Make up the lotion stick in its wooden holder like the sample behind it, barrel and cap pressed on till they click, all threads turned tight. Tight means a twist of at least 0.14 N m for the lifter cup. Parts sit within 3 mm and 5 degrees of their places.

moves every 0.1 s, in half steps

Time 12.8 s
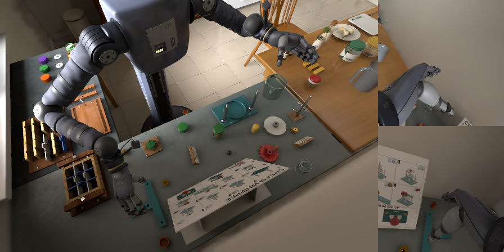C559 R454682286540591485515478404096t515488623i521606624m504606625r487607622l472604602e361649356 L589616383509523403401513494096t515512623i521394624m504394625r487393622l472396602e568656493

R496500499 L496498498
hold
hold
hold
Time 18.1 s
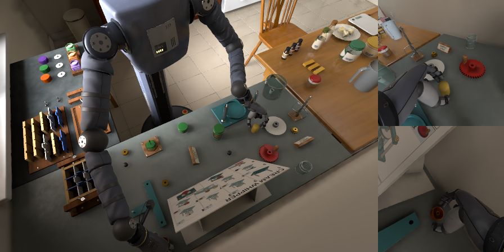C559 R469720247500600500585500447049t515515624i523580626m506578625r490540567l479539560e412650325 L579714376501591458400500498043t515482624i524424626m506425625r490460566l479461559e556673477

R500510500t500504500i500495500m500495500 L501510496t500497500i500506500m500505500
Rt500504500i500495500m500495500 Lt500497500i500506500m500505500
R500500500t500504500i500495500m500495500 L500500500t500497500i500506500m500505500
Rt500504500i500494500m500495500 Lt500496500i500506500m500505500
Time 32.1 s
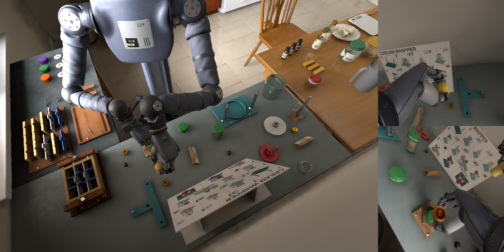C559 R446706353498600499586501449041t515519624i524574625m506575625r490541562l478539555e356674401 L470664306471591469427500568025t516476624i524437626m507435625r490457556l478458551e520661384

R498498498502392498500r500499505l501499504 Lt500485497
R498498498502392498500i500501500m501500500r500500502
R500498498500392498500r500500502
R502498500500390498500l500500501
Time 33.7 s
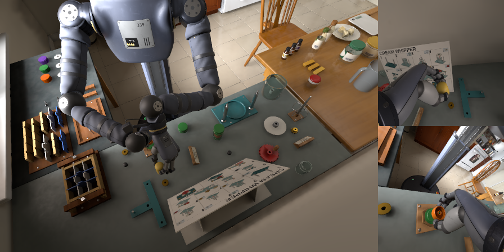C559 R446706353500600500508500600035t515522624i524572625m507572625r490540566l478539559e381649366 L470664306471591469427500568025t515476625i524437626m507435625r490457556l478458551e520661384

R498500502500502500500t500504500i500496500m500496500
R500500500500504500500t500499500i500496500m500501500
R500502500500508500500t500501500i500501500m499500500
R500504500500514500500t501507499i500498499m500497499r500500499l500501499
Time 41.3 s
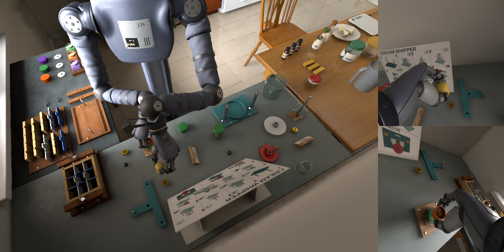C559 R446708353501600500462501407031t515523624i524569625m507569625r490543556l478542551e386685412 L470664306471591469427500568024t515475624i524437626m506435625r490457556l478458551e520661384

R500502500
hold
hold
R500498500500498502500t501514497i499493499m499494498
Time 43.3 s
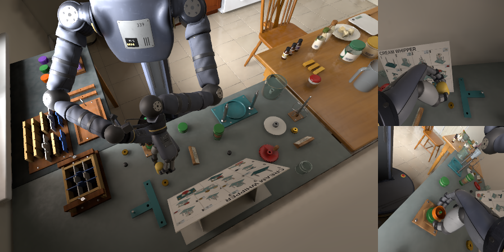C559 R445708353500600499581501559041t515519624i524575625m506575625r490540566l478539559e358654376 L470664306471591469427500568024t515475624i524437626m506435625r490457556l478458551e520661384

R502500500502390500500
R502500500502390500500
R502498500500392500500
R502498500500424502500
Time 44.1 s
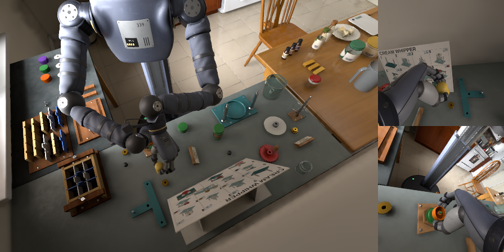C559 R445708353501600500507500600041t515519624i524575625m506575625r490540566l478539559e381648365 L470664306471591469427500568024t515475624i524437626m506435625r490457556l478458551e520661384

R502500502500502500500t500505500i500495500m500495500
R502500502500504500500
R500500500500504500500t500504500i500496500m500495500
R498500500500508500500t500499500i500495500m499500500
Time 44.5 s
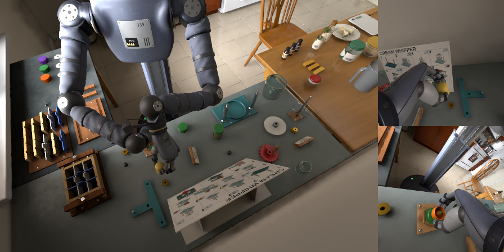C559 R446708353501600500510500599034t515522624i524570625m506571625r490540566l478539559e380648365 L470664306471591469427500568024t515475624i524437626m506435625r490457556l478458551e520661384

R498502500500514500500t500503500i500499500m500498500
R500504500500528500500t501511498i499497499m500496498r500500498l501501498
R500504500500546500500t502516497i499495499m500493498r500500497
R500504500498572500500i499493499l501501497
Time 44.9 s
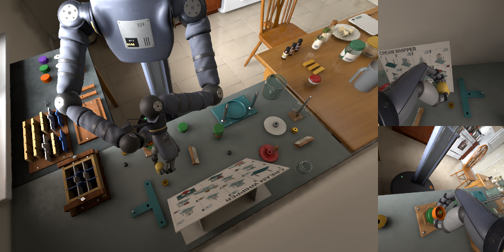C559 R446708353500600500537500593031t515524624i524570625m506570625r490540564l479540557e375650367 L470664306471591469427500568024t515475624i524437626m506435625r490457556l478458551e520661384

R500504500500594500500t502516496i499492498m500492498r500500497e419522536
R500504500500604500500r500500497l500500498
R500504500500606500500l500500498
R498504500500604500500r500500497l500500498
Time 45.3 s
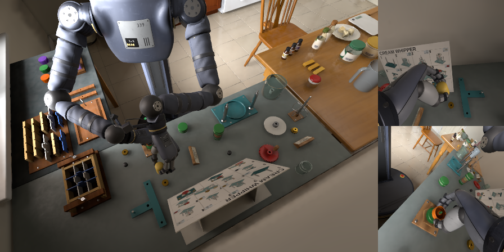C559 R446709353499600500592501540031t515524624i524569625m506570625r490540561l479540555e358655376 L470664306471591469427500568024t515475624i524437626m506435625r490457556l478458551e520661384

R500502500500602500500
R500504500498600500500r500501497l500501498e463542566
R500504500498600500500
R500504500500602500500e507562573
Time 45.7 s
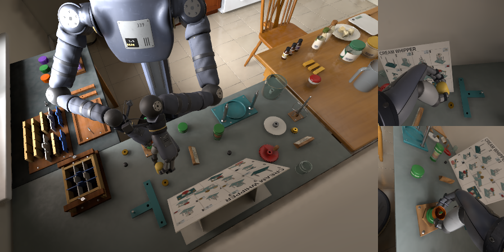C559 R446709353499600500594501466031t515524624i524569625m506570625r490541558l478541552e350663389 L470664306471591469427500568024t515475624i524437626m506435625r490457556l478458551e520661384

R500504500500604500500r500501498l500501498
R500504500498606502500
R500504500498606502500
R500502498500606502500
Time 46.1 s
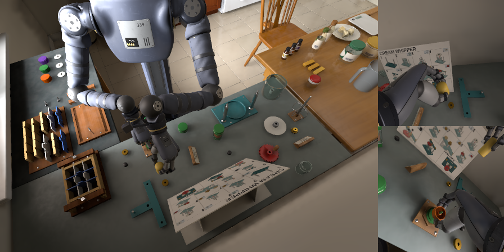C559 R446709353500600501542500409031t515524624i524569625m506569625r490542556l478542551e360677404 L470664306471591469427500568024t515475624i524437626m506435625r490457556l478458551e520661384

R500504498500608502500e604546541
R500504500500608502500e606530524
R500502500500602502500
R500502500500570502500
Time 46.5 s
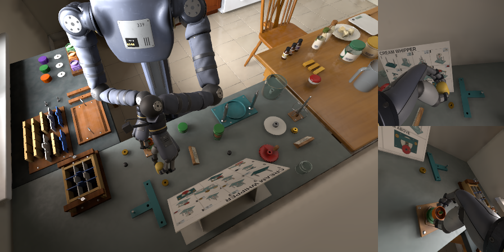C559 R446709353501600500468501405031t514523624i524569625m506569625r490542556l478542551e382685411 L470664306471591469427500568024t515475624i524437626m506435625r490457556l478458551e520661384

hold
R498502500500506502500
R498502500
Rt503514497i499495499m499494498r500501500
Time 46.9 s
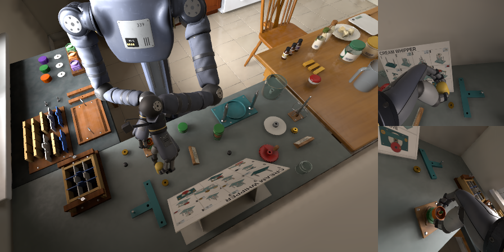C559 R446709353500600500462500408031t515523624i524569625m506569625r490542556l478542551e387685412 L470664306471591469427500568024t515475624i524437626m506435625r490457556l478458551e520661384

R500500500502498500500t501506499i500498499m500498499
R500498500502496500500t500499500i500501500m500501500r500499500
R498496500500484500500t499498500i500502500m501502500r500499500
R500498500500468500500t499497500i500503500m500503500
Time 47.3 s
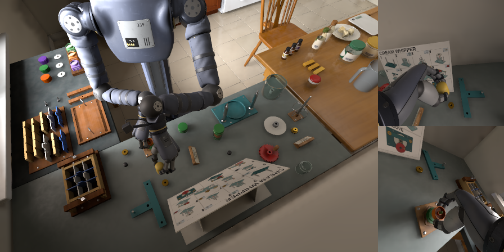C559 R446709353500600501470501405035t515521624i524571625m506571625r490542556l478542551e385685412 L470664306471591469427500568024t515475624i524437626m506435625r490457556l478458551e520661384

R500500500500442500500t500497500i500503500m500503500e432488481
R500500500500414500500t500498500
R500498500500398500500m500502500r500499502l500499502
R500498500500394498500i500501500r500499503l500499503e395450454
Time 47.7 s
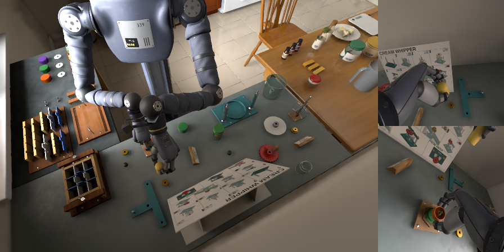C559 R446709353499600500535501406040t515519624i524574625m506574625r490541557l478541552e367681406 L470664306471591469427500568024t515475624i524437626m506435625r490457556l478458551e520661384

R500500502500394498500r500499507l501498506
R500500500500394498500l500500504
R500498500502396498500i499501500r500500504l500500502
R500498500502398498500r500500502l500500502
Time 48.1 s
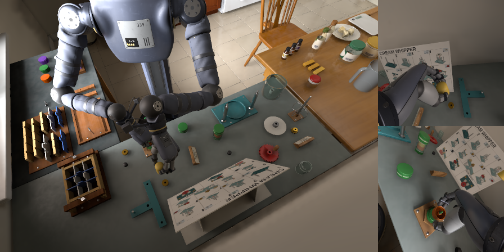C559 R446709353498600500591501459041t515519624i524575625m506575625r490540564l478540556e351667393 L470664306471591469427500568024t515475624i524437626m506435625r490457556l478458551e520661384

R500498498500400498500r500500502
R500498498500400498500r500500502
R500498498502398498500l501500501e537470444
R502498500502396498500
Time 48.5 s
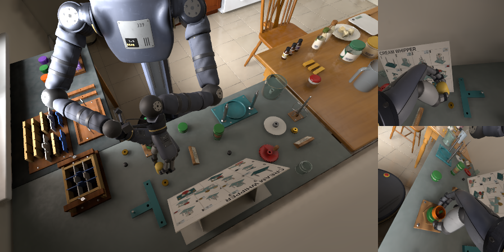C559 R445709353499600499594501534041t515519624i523575625m506575625r490540566l479540558e353656380 L470664306471591469427500568024t515475624i524437626m506435625r490457556l478458551e520661384

R502498500502394500500l500500501
R502498500500394500500l500499501
R502498500500422500500
R500498500500466500500
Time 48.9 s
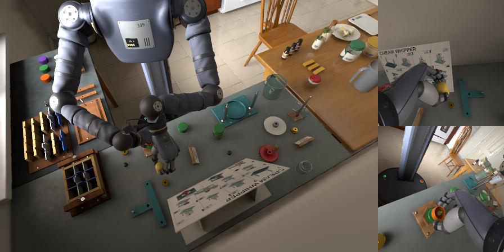C559 R446709353500600499555500584041t515519624i523575625m506575625r490540566l479539559e368652370 L470665306471591469427500568024t515475624i524437626m506435625r490457556l478458551e520661384

hold
hold
Rt500501500
R502502500t500505500i500496500m500495500
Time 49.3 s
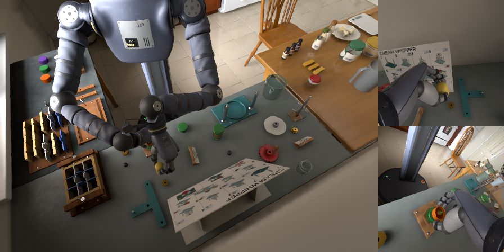C559 R445709353500600499554500584041t515519624i523575625m506575625r490540566l479539559e369652370 L470664306471591469427500568024t515475624i524437626m506435625r490457556l478458551e520661384

hold
R500500500500502500500t500504500m500495500
R500500500500504500500t500499500i500497500m500501500
R500500500500508500500i500496500m500501500
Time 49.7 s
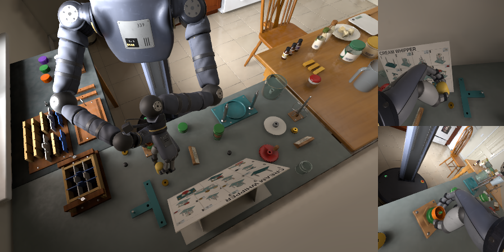C559 R446709353500600499556500583035t515521624i523571625m506572625r490540566l479539559e369652370 L470664306471591469427500568024t515475624i524437626m506435625r490457556l478458551e520661384

R500502500500514500500t500503499i500501500m500498499
R500504500500528500500t501510499i500499500m500495499r500500499l500500499
R498504500500546500500t501511498i500498499m500494498r500500497l501500497
R498502502500568500500t501508498m500496499
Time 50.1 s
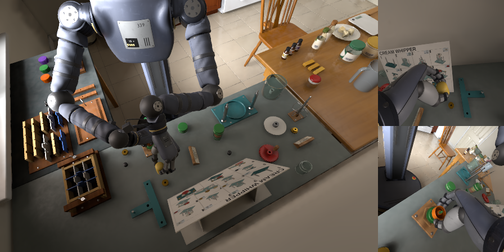C559 R446709353500600499577501564032t514524624i524571625m506571625r490540564l479539557e364654373 L470664306471591469427500568024t515475624i524437626m506435625r490457556l478458551e520661384

R500502502500586500500t502509498i499496499m500495499r500500497l501501497
R500502502500594500500t502511498i499495499m500494498r500500497l501501498
R500502502500596500500t502512498i499494499m500493498l500500498
R500502502500596500500t503514497m499492498r500500497l500500498
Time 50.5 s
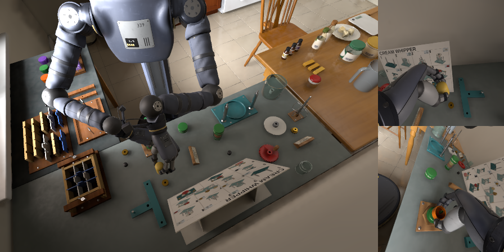C559 R446710353499600500600501508032t514524624i524571625m507570625r491540561l479540555e351658382 L470664306471591469427500568024t515475624i524437626m506435625r490457556l478458551e520661384

R500502500500596500500t503516497i499493499l500500498
R500502500498594500500r500501497l500501498
R500502500498596500500l500501498
R502504500498596500500r499501498
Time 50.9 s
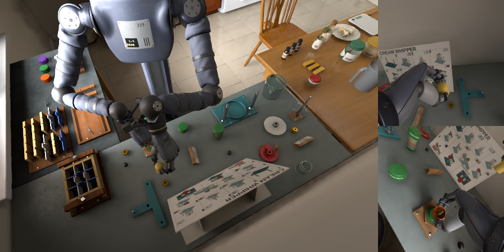C559 R445710353499600501580501440031t515524624i524571625m506570625r491541558l479540552e351667394 L470664306471591469427500568024t515475624i524437626m506435625r490457556l478458551e520661384

R502504500498596500500
R500502498500596502500
R500504498500596502500t502516496r500502499l500501499
R500504498500598502500
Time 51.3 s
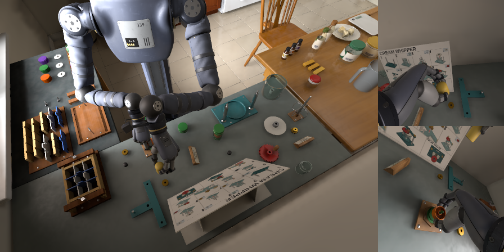C559 R446710353501600501512501401031t515524624i523570625m506569625r490542556l478541551e367680406 L470664306471591469427500568024t515475624i524437626m506435625r490457556l478458551e520661384

R500502500500592502500e599528527
R500502500500556502500
R500502500500520502500
hold
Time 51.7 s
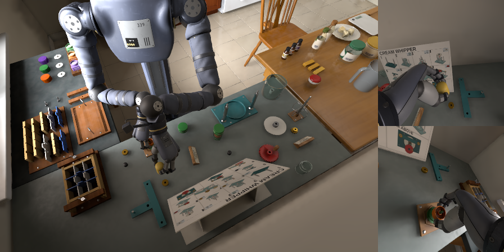C559 R446710353501600501477501403031t514524624i523570625m506569625r490543556l478542551e380684410 L470664306471591469427500568024t515475624i524437626m506435625r490457556l478458551e520661384

hold
hold
R500500498500498502500t502512497i499495499m500495498
R500498498500494500500t501504499i500498499m500498499
R500498500500482500500t500499500i500501500m500501500
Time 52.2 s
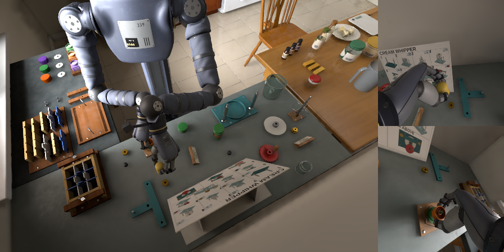C559 R446710353500600501479501402032t515523624i523570625m506570625r490543556l478542551e380684409 L470664306471591469427500568024t515475624i524437626m506435625r490457556l478458551e520661384

R500498500500464500500t500498500i500502500m500502500
R500498500500438500500t500497500i500503500m500503500
R498498500500414500500t500497500i500504500m500504500e407466468
R498500500500402500500i500502500
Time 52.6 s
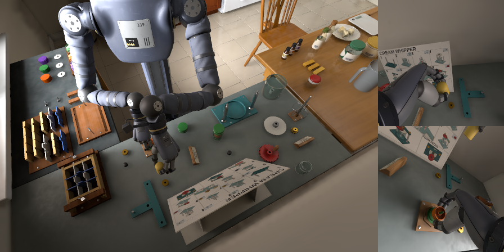C559 R446710353499600500524501403039t515520624i523574625m506573625r490543556l478542551e367680405 L470664306471591469427500568024t515475624i524437626m506435625r490457556l478458551e520661384

R500500500500400498500r500500503l500499504
R500500500500400498500r500499504l500499503
R500498500500400498500r500498507l501498505
R500498500502402498500m501500500l500500503
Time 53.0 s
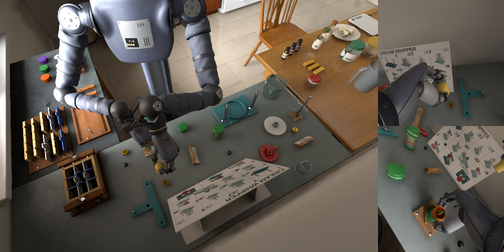C559 R446710353499600499584501446041t515519624i523574625m506575625r490541561l478540554e351667394 L470664306471591469427500568024t515475624i524437626m506435625r490457556l478458551e520661384

R500498500502402498500i500501500r500500503l500500503
R500498498502402498500r500500502l500500502
R500498498500404498500r500500502 Lt500486496
R500498500500404498500l500500501
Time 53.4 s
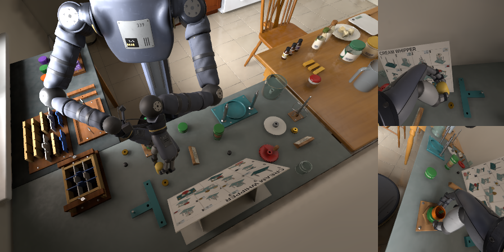C559 R445710353499600499599501516041t515519624i523575625m507575625r490541565l478540558e351655380 L470664306471591469427500568025t515475624i524437626m506435625r490457556l478458551e520661384

R502500500502402500500r500499501l500500501
R502500500502400500500
R502498500500404500500
R502498500500438500500l501499501
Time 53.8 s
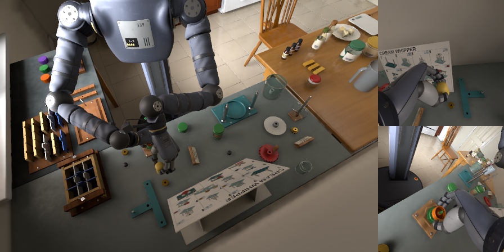C559 R446710353500600499562500578041t515519624i523575625m507575625r490540566l478540559e366651370 L470664306471591469427500568025t514475624i523437626m506435625r490457556l478458551e520661384

hold
Lt502486497
R498500500500500500500
hold
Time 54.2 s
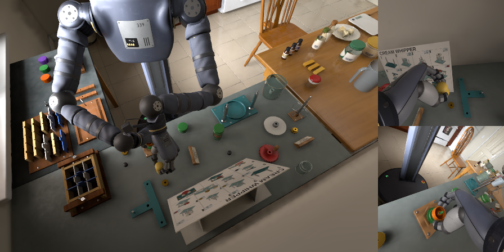C559 R446710353500600500554500584041t515519624i523575625m507575625r490540566l479539559e369651369 L470664306471591469427500568025t514475624i523437626m506435625r490457556l478458551e520661384

hold
Rt500503500i500498500m500497500
R500498500500502500500t500505500i500496500m500495500
Rt500505500
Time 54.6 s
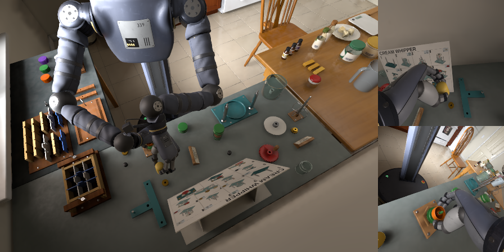C559 R446710353500600500554500584037t515521624i523573625m507572625r490540566l479539559e369651369 L470664306471591469427500568025t515475624i523437626m506435625r490457556l478458551e520661384

R500500500500504500500t500504500i500496500m500495500
R500502500500508500500t500499500i500496500m499500500
R500502500500514500500m500501500
R500504500500528500500t500505499i499500500m500498499
